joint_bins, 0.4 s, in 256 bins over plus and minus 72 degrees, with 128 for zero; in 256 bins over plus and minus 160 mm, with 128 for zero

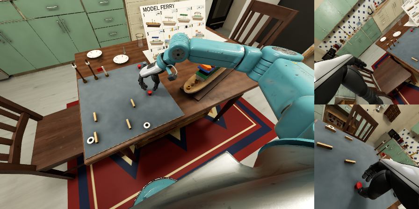R joints 87 53 -74 110 75 -58 8, 552 -161 59, 0 0 -100, 66 75 0, 27, tips 15 26 124, 24 68 126, 7 68 125. L joints 143 73 -66 107 98 -113 36, 417 380 400, 0 0 -100, -100 0 0, 96, tips 15 12 123, 21 -106 124, 4 -106 125. Torso joints 158. Base. Head -26 54. Camera 203 -32 439, 52 -25 -81, -43 -90 0

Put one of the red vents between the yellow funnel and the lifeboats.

123 128 127 126 126 132 125 70 128 130 128 128 126 128 128 127 128 128 128 128 128 128 128 128 255 128 128 128 128 128 128 128 128 128 128 128 128 128 128 128
